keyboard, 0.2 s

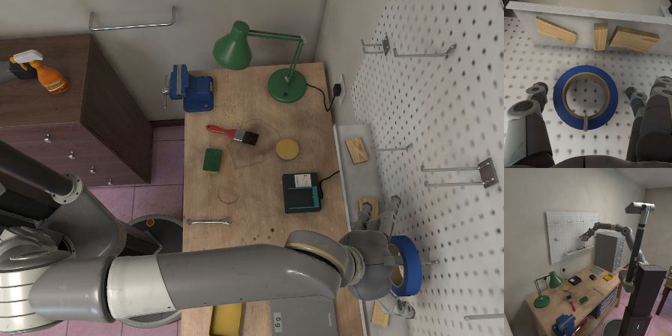R 252 695 49, 68 73 6, -9 0 100, 146, tips 0 -87 177, 30 118 163, 0 83 180, -30 117 163. Camera 1281, -3 94 34, 100 4 0

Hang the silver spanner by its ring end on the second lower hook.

> z6 thumb 0 -1 0 index 0 2 -2 middle 0 5 -2 ring 0 3 -2
